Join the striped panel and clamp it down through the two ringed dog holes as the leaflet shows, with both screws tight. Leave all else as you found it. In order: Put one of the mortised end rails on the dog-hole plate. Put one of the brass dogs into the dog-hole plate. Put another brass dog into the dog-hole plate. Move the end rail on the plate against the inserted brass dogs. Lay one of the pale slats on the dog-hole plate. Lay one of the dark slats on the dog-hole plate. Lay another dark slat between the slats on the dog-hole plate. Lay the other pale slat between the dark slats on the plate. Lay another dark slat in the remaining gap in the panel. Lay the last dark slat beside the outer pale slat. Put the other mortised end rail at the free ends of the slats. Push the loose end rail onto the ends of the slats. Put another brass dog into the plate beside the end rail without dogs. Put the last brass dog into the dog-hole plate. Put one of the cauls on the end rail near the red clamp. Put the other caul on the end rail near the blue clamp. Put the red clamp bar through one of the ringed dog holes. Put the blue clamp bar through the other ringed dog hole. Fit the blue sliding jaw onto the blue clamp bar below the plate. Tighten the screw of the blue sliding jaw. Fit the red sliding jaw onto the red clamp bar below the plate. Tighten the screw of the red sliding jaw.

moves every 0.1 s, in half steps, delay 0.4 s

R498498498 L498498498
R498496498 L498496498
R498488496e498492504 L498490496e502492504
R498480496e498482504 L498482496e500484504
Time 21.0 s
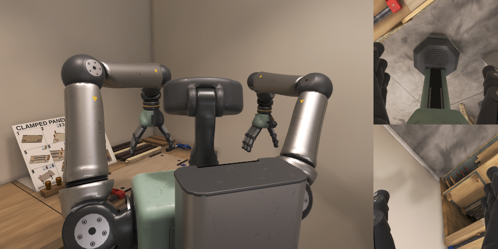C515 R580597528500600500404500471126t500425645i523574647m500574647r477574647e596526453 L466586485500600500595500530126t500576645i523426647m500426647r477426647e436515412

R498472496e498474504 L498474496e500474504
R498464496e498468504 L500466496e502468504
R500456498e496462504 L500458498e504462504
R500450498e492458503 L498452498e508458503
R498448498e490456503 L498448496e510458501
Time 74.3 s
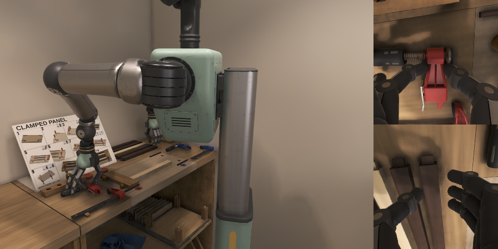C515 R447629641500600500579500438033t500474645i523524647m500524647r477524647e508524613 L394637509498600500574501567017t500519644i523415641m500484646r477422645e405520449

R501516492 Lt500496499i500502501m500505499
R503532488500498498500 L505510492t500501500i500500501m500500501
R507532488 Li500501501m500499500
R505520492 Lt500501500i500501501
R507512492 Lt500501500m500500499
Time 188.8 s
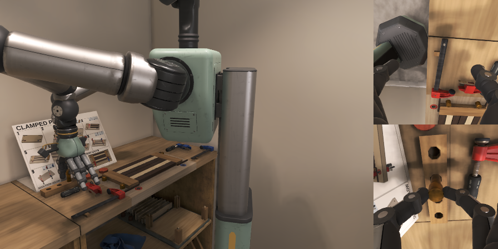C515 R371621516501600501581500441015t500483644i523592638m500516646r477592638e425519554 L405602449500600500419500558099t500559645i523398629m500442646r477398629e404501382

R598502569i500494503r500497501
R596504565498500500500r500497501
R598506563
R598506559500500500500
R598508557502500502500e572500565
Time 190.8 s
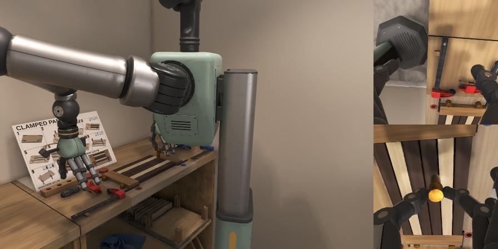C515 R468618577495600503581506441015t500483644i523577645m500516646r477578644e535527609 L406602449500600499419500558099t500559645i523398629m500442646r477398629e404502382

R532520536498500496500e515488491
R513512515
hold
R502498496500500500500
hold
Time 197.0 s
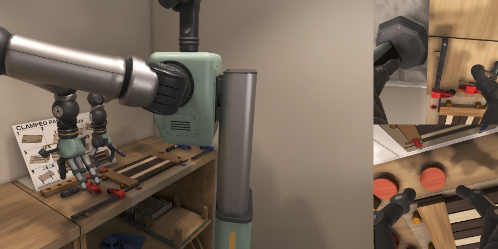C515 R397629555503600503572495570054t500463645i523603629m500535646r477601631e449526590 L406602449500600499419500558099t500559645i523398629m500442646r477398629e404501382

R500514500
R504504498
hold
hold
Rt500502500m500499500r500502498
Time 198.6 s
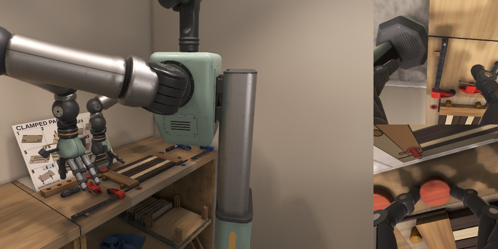C515 R396638555504600504572494569037t500471644i523598633m500526645r477598633e446531588 L405602449500600499419500558099t500559645i523398629m500442646r477398629e404501382

R559452456498498500500i500493504r500496503e509460511 Le498502502
R578472437i500494504r500496502e506474506
R589488428i500494503m500486496r500499500e498496500 Le500502500
R593494424e487490487 Le500500502
R593494424i500498501r500498501e477484478 Le500498502
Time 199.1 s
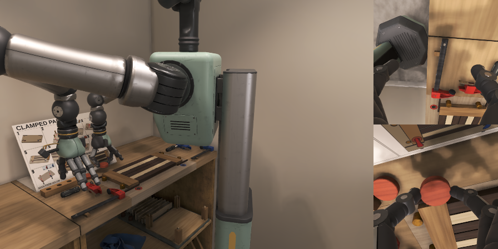C515 R398628553503600504572495569037t500472645i523589640m500526646r477587641e449525590 L405602449500600499419500558099t500559645i523398629m500442646r477398629e404501382

R589496426i500497501r500496502e474498472
R585500432e472512468
R561520452
R532540476500502498500r500498501
R513538491
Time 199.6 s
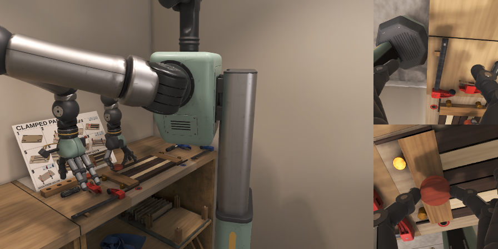C515 R424624531503600504571496570037t500472645i523581644m500526646r477583643e446520588 L405602449500600499419500558099t500559645i523398629m500442646r477398629e404501382

R504528498
R500514500
hold
hold
hold
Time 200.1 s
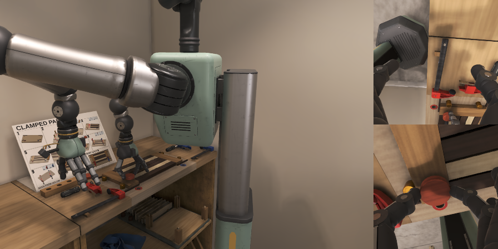C515 R434631522504600504572495570037t500472645i523578645m500526646r477580645e442527583 L405602449500600499419500558099t500559645i523398629m500442646r477398629e404501382

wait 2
R502500500t500504499m500493498
Rt500499500m500499500
Rm500501500
hold
Rt500499500m500501500
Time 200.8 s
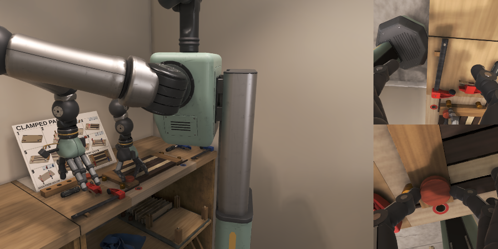C515 R434633522504600504572495570037t500471645i523578645m500526646r477580645e442528583 L405602449500600499419500558099t500559645i523398629m500442646r477398629e404501382

Rm500501500
Rt500495500i500502499m500505500r500502499
R502492498t500493500i500512493m500507500r500512493
R502468500t500494500i500517491r500514492
R494448502500502500500i500516490r500513491
R459458511500512500500i500512491r500511492
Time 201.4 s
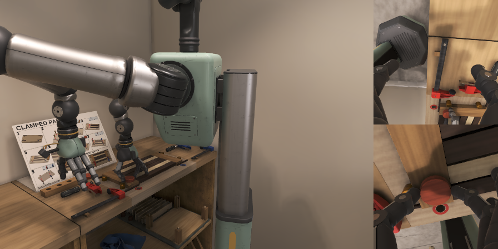C515 R434633522504600504572495570041t500470645i523578645m500528646r477580645e442528583 L405602449500600499419500558099t500559645i523398629m500442646r477398629e404501382

R422478521500522500500i500504496r500510492
R400496527500528500500e494486494
R392508529500530502500
R390512529500532502500i500505496
R392512529500532502500r500501499
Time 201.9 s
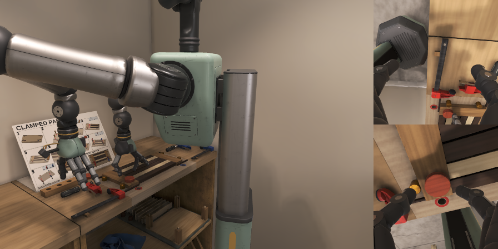C515 R428624524504600503576495565054t500463645i523595636m500535646r477597634e443522584 L406602449500600499419500558099t500559645i523398629m500442646r477398629e404501382

R394508529502530502500
R400508527502528502500i500504497
R420508521500524502500i500504496
R443506516500518502500i500504496
R469500508i500503497
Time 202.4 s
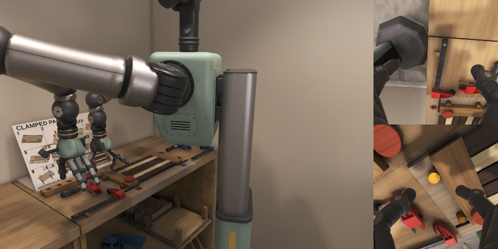C515 R401626531505600502590495543054t500463645i523597634m500535646r477602630e440522580 L405602449500600499419500558099t500559645i523398629m500442646r477398629e404501382

R492498501502502502500
hold
R504498500
R504502502
R506520504500502500500
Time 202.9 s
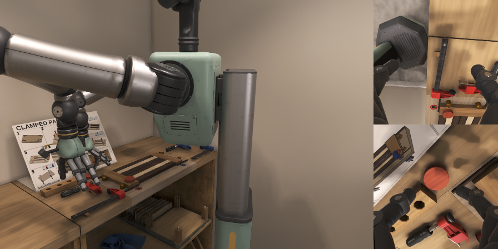C515 R382628537505600501597495525054t500463645i523602629m500535646r477602629e434525572 L405602449500600499419500558099t500559645i523398629m500442646r477398629e404501382

R509538509
R508540507
R504532502
R502516498
hold
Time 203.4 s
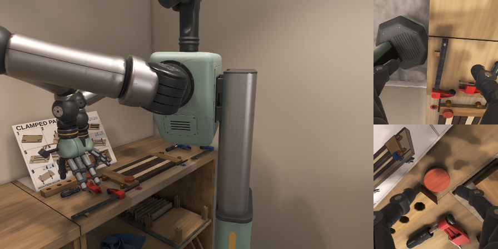C515 R382630537505600501597495524054t500463645i523602629m500535646r477602629e434526572 L405602449500600499419500558099t500559645i523398629m500442646r477398629e404501382

hold
Rt500501500m500499500
Rt500505500m500495500
Rt500508500m500492500
Rt500501500m500499500
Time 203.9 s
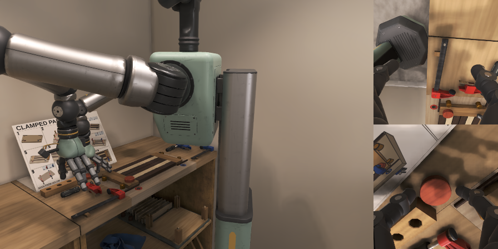C515 R383637538505600502597495524054t500463645i523602629m500535646r477602629e434530572 L405602449500600499419500558099t500559645i523398629m500442646r477398629e404501382

Rt500504499i500498502m500494499r500498502
Rt500501500i500501500m500499500r500501500
Rt500504500m500496500
Rt500504501m500496501
Rt500504500
Rt500501500m500497500
Rt500505498i500499501m500492497r500499501
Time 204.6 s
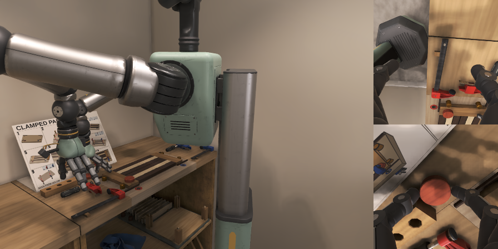C515 R383637538505600502597495524042t500469644i523602630m500528646r477602630e434530572 L405602449500600499419500558099t500559645i523398629m500442646r477398629e404501382

R502500500t500508498i500496504m500486496r500495504
R502496500t500509498i500493506m500486496r500492506
R504472500t500511498i500492506m500485496r500493505
R510446503i500493505r500494505e507466513
R533442516i500494504r500493504e522460538
R564452530498498500500i500493504r500493504
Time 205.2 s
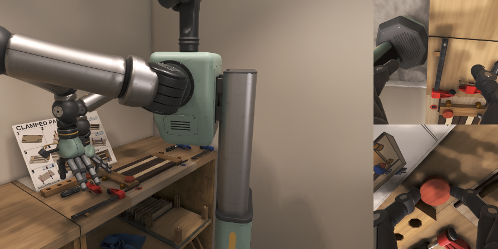C515 R383637538505600502597495524037t500471645i523600632m500526646r477600631e434530572 L405602449500600499419500558099t500559645i523398629m500442646r477398629e404501382

R587472544i500493504r500496503
R597486551i500494504
R605500553i500494503
R603500553
R603498551e582494562
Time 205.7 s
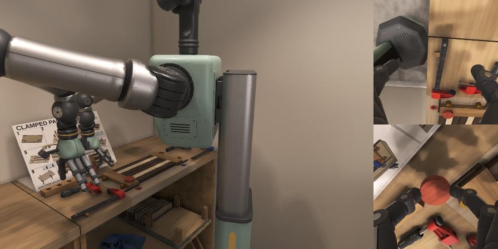C515 R392626542504600501597496525037t500471645i523588640m500526646r477586642e444522585 L405602449500600500419500558099t500559645i523398629m500442646r477398629e405502382

R603496551i500497501
R603498551
R603500551
R601496551
R603496551500502500500
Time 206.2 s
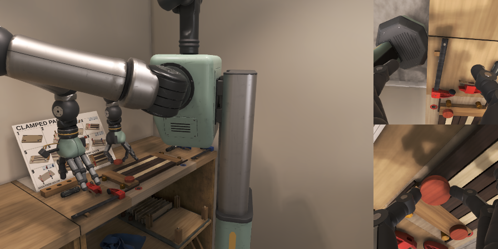C515 R417625556504600501597496525037t500471645i523581644m500526646r477588640e462521600 L405602449500600499419500558099t500559645i523398629m500442646r477398629e405501382

R601498549
R599498549500500500500
R601498551
R599498549
R597498547500500500500
